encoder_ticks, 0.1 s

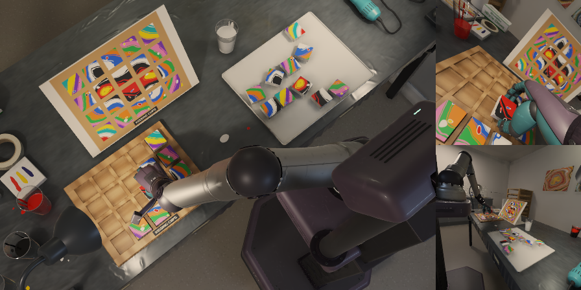R joints -77 53 -13 98 113 -23 -59, 346 454 67, 0 0 -100, 98 19 0, 45, tips 15 16 124, 24 76 125, 7 76 125, -10 43 56, -22 42 51. Torso joints 709. Base. Camera -64 463 1448, 29 -17 -94, -51 -86 0
1175,2654,1904,3159,3339,1782,1374,45,15,16,124,24,76,125,7,76,125,-10,43,56,-22,42,51,709,0,0,2048

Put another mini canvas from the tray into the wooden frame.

1195,2683,1950,3094,3387,1725,1343,31,16,30,122,23,69,124,6,69,124,-10,43,55,-22,42,51,709,0,0,2048
